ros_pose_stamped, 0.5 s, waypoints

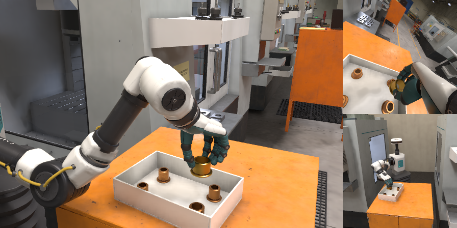R 549 -462 127, 5 7 -100, 92 37 8, 31, tips 16 27 124, 21 72 125, 4 74 125, -12 66 122, -27 68 110. Camera 288 -1018 452, 31 89 -34, 95 -33 1
pose: {position: {x: 0.5491, y: -0.4621, z: 0.1267}, orientation: {x: 0.558, y: 0.829, z: 0.044, w: 0.003}}
gripper: {position: 0.0310}
thumb: {thumb_x: 0.0159, thumb_y: 0.0266, thumb_z: 0.1235}
index: {index_x: 0.0206, index_y: 0.0715, index_z: 0.1253}
middle: {middle_x: 0.0035, middle_y: 0.0737, middle_z: 0.1252}
ring: {ring_x: -0.0123, ring_y: 0.0663, ring_z: 0.1217}
little: {little_x: -0.0274, little_y: 0.0682, little_z: 0.1096}

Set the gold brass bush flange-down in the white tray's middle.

pose: {position: {x: 0.5102, y: -0.4204, z: 0.0834}, orientation: {x: 0.570, y: 0.821, z: 0.044, w: -0.003}}
gripper: {position: 0.0163}
thumb: {thumb_x: 0.0170, thumb_y: 0.0431, thumb_z: 0.1191}
index: {index_x: 0.0202, index_y: 0.0606, index_z: 0.1230}
middle: {middle_x: 0.0040, middle_y: 0.0660, middle_z: 0.1231}
ring: {ring_x: -0.0123, ring_y: 0.0662, ring_z: 0.1217}
little: {little_x: -0.0273, little_y: 0.0681, little_z: 0.1096}
